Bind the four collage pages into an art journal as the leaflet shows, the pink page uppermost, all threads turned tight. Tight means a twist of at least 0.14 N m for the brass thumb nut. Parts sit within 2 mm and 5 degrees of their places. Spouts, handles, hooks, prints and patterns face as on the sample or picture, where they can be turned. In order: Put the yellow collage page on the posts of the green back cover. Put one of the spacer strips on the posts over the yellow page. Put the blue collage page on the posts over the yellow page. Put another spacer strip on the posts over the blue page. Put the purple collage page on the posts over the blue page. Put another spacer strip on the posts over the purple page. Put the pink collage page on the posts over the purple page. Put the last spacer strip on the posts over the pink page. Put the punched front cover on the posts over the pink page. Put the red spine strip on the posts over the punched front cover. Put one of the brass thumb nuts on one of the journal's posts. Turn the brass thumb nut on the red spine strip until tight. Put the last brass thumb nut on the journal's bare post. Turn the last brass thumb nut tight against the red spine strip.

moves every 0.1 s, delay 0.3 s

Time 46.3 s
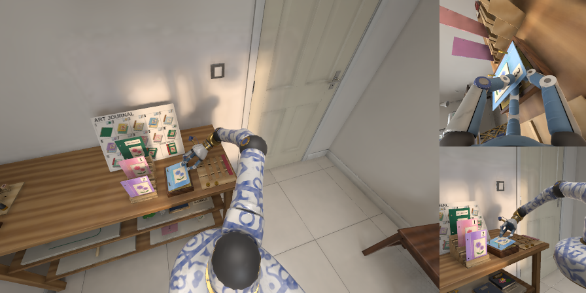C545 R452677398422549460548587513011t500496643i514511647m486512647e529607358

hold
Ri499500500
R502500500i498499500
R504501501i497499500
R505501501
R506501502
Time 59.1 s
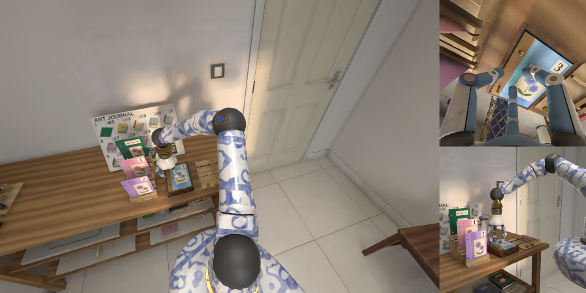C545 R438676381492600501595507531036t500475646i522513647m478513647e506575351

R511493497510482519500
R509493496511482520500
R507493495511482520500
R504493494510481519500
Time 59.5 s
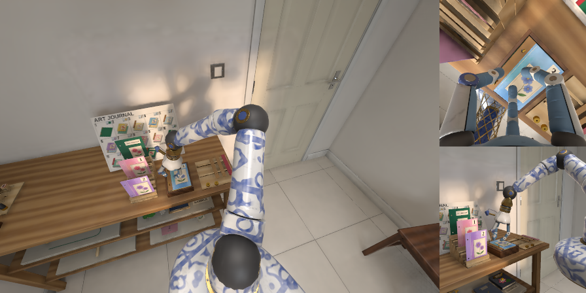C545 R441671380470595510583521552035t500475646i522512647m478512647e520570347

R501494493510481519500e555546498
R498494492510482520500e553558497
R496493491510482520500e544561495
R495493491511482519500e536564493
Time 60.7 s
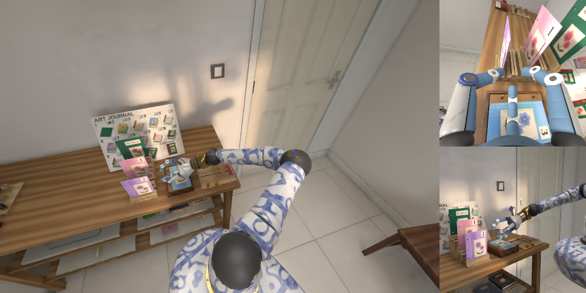C545 R435662370408537491497518598034t500475646i522512647m478512647e561609342

R489498497506490511500e478502513
R494499498504494507500e488503507
R497499498e495502503
Re498499501
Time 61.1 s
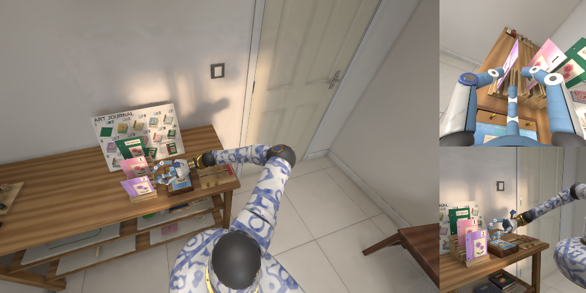C545 R429660368405517475474502597034t500475646i522512647m478512647e551609349

hold
hold
hold
R495501498t500504500i495497500m505497500
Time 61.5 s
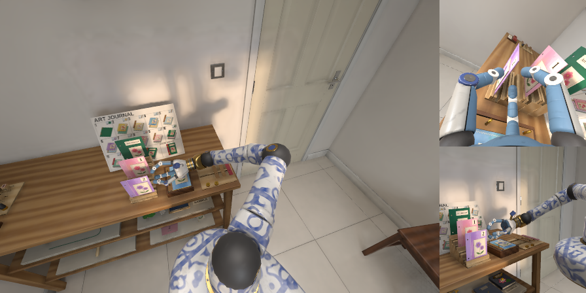C545 R427660367405514472471498596034t500475646i522512647m478512647e548610351

R490502497e492500504
R486503496499500500500t500504501i495497500m505497500e488501506
R485502495t500501500i498499499m502499499e487499506
R486502495t500505498i493496497m507496497e489500505
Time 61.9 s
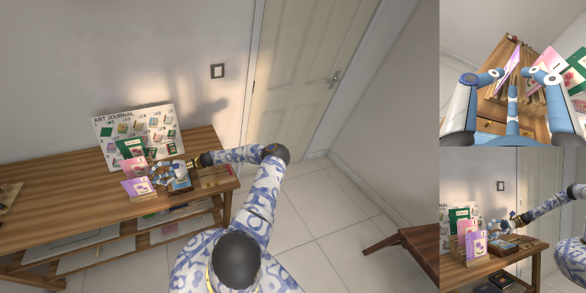C545 R426660367405514471471498596030t500477646i520511647m480511647e547610351

R488502495t500503500i499500500m501500500e491500504
R491501497t500504499i495498498m505497498e493500503
R493501498t500508497i490495495m510495495
Rt500499501i502501501m498501501
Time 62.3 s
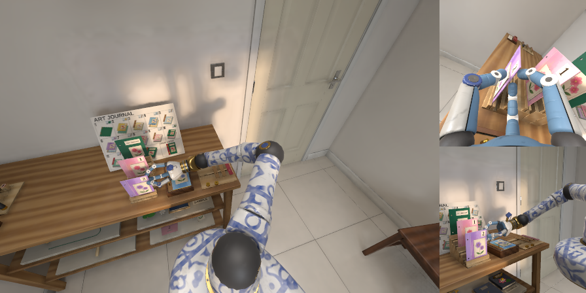C545 R420661365405514471471499596019t500481646i515508646m486508645e543610353

hold
hold
hold
Rt500506500i498499500m501499500
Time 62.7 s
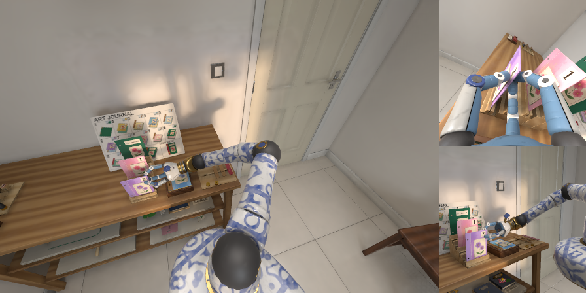C545 R418661364405514471471499596011t500485645i511506644m490506644e540610354

Rt500513495i498499500
Rt500513494
Rt500513493
Rt500511495
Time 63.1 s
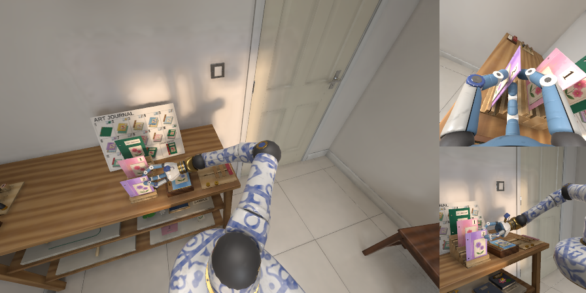C545 R418661364405514471471499596017t500485647i515508647m485508646e540610354

Ri499498500m501499501
Ri499496500m501498501
Ri499493499m501496500
Ri498490498m501494499
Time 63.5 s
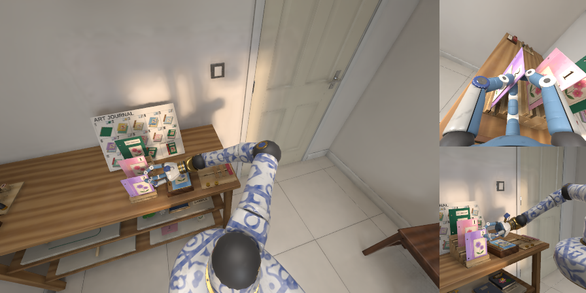C545 R418661364405514471471499596009t500495642i514510647m486509647e540610354

Rm501493498
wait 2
R500496498500504501500
R501492497500509501500e516499493
R502489496500513501500e519497491
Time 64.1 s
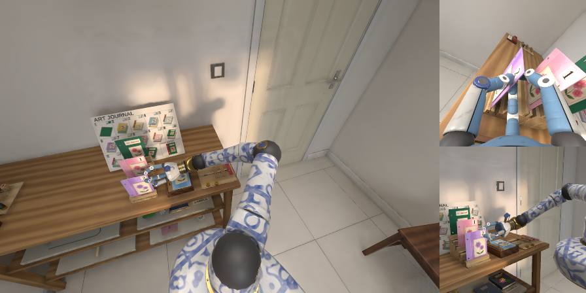C545 R418661364405514471471499596008t500495643i513508647m487508647e540610354

R502488496500515500500e520496490
R504486496498515499500e522500488
R509484497496513499500i500500499m500499499e522495487
R516480500491511497500i500501498m500499498e515473487
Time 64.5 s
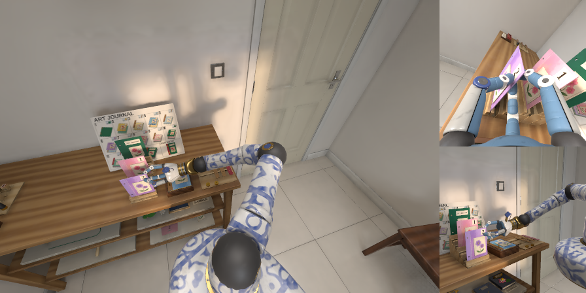C545 R418659363402513482482499598008t500495643i513508647m487508647e546610352

R522477504486507495500i501501499m499499499e507447486
R528478510481504494500i501498498m500496498e493427484
R531479514477502493500i500494499m500493499e483422481
R531486518474501491500i500491499m501491498e475433482
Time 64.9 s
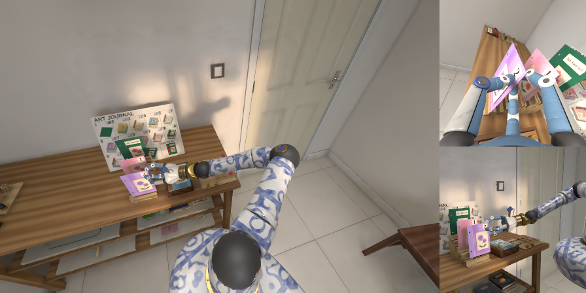C545 R422652363401516500501506600009t500497642i514510647m486510647e554605346

R529494521474500490500e472452487
R528502524474501489500e477473495
R527508526473501489500i499498500m500498500e485491502
R528513527473501488500i498497499m501497500e490503508
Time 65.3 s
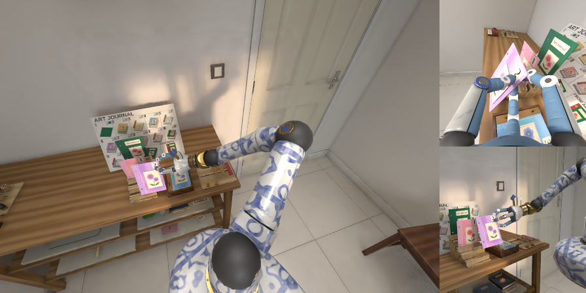C545 R435645368403526499509536593009t500497642i514510647m486510647e549575339

R527516526474501488500i498495499m501495500e492511512
R526519525475502488500i497493498m502492499e494517515
R526521526474502488500i497491498m502490499e495525518
R526524526474502489500i497490497m503490497e496533520
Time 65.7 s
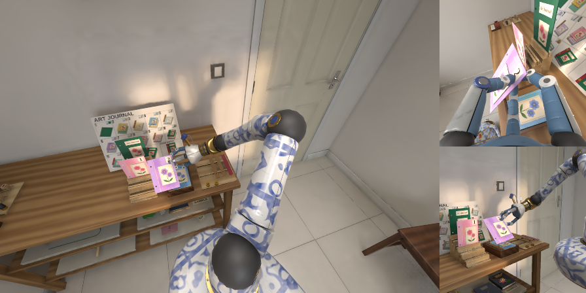C545 R447648378408538488518567572009t500497642i514510647m486510647e541569339

R525526525475503489500e496538520
R522526522478502490500e496540518
R519524519481502491500e496540516
R514519514486501493500e497534511
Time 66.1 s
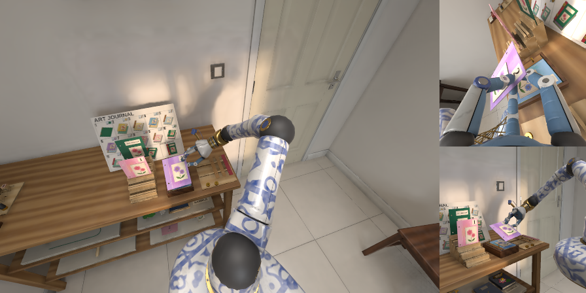C545 R458656389414544474531585543008t500496643i513508647m487508648e539580346

R510514509491501495500e499526507
R505507505495501498500
hold
hold
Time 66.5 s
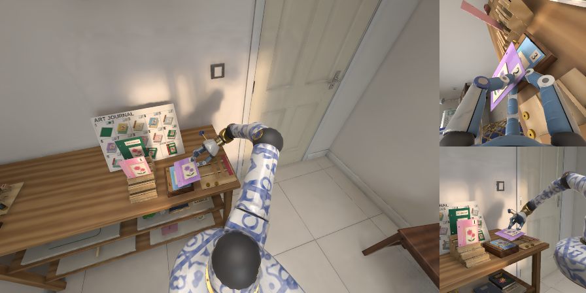C545 R467666396419546463543589517008t500495643i514507647m487508648e538596353

hold
hold
R493501500
R485501500500500502500
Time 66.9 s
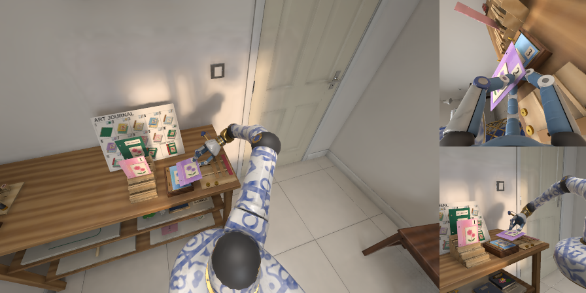C545 R468668398420545461544589513008t500495643i514507647m487508648e538600354

R479502500500500503500
R478503501500500503500
R478503501
R480502500500500501500
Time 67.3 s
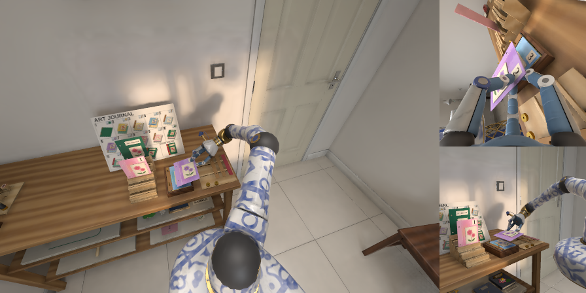C545 R464669398419544461543589513008t500495643i514507647m487508648e537601355

R484502500
R488502500
R493502501
R497501501
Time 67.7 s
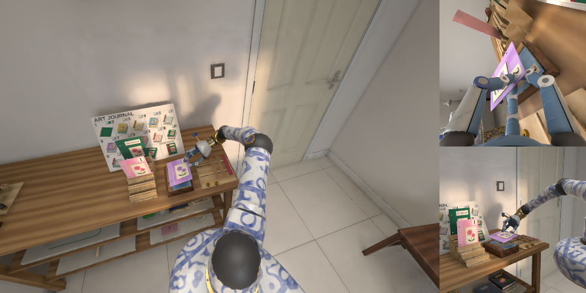C545 R455670398418542461541590513008t500495643i514507647m487508648e532603356

R499501500
hold
hold
hold
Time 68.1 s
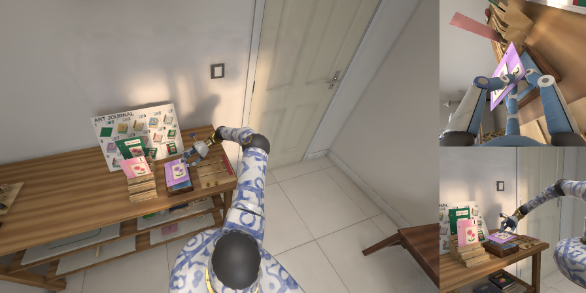C545 R453671398418542461541590513008t500495643i514507647m487508648e530605357

R500501500
R500502500501500501500
R500503500
R500504500500500500500
R500506500
R500507499500500499500
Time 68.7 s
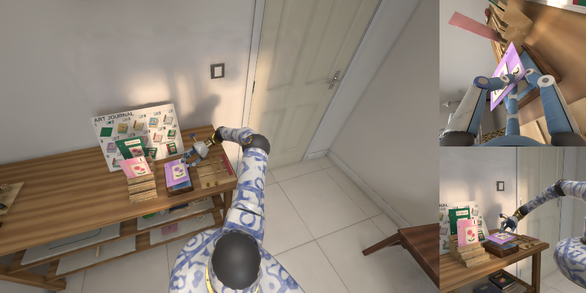C545 R453671398418542461540591513008t500495643i514507647m487508648e531605357

R500508499501500498500
R499507500501500498500
R499506500501500498500
R500504500500500498500
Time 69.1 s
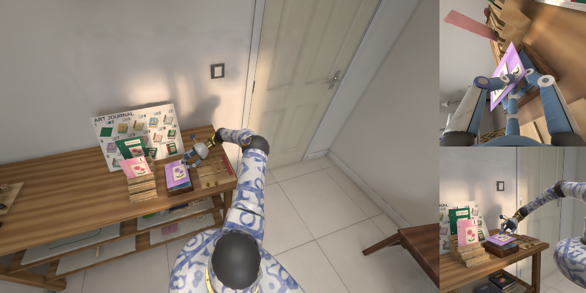C545 R453674398418542461541590513008t500495643i514507647m487508648e530607357

hold
R500500500
R500500500
hold
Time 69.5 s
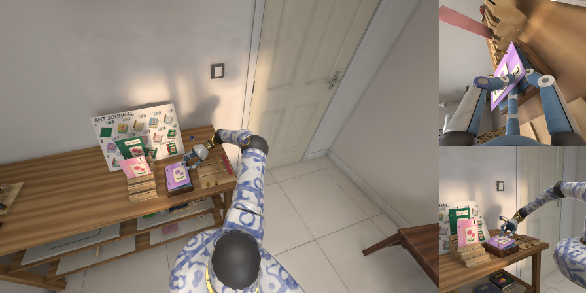C545 R452676398419545462543589514008t500495643i514507647m487508648e530607358

Rt500506497i500500499m500500499
Rt500502499i500500499
Rt500499500i501500500m500499500
Rt500498500i501499500m499499500
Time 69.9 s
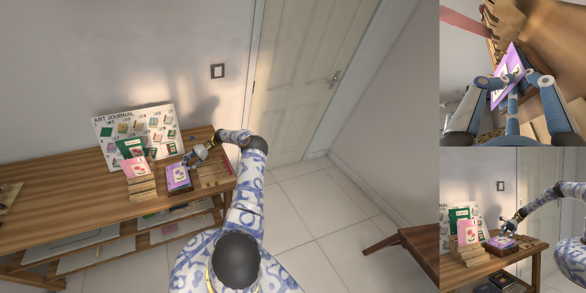C545 R452677398420545462544589514008t500495643i514507647m487508648e529607358

Rt500497500i502499500m498499500
Rt500497500i503500500m497500500
hold
hold
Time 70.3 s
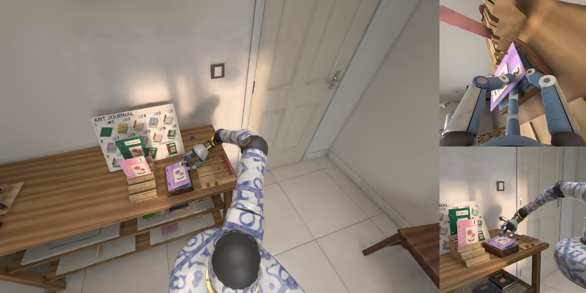C545 R452677398420545462543589514011t500494643i514509647m486510648e529607358

hold
R501500500
R502500500
R504500501
R505500501
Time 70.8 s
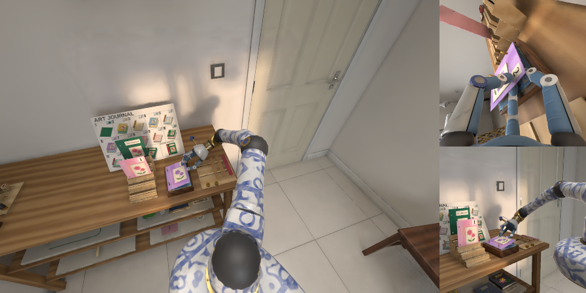C545 R452677398420545462543589514016t500491643i517509647m484510648e529607358

R506500502
R507500502i499500500
R508500503
R509500503501500499500
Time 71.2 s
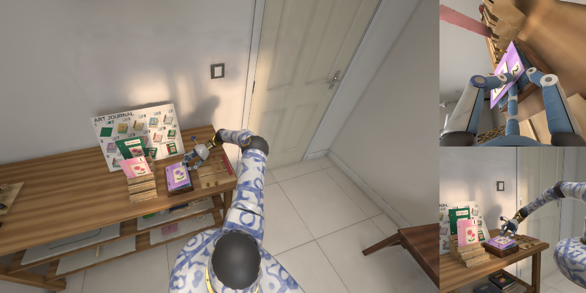C545 R454677399420545462543589514016t500491643i517509647m484510648e530607357

R512499503502500496500
R515498502503501492500i500499500
R520496502506501486500t500499501
R525495503508502481500t500496502i499499499m501499499e509465491
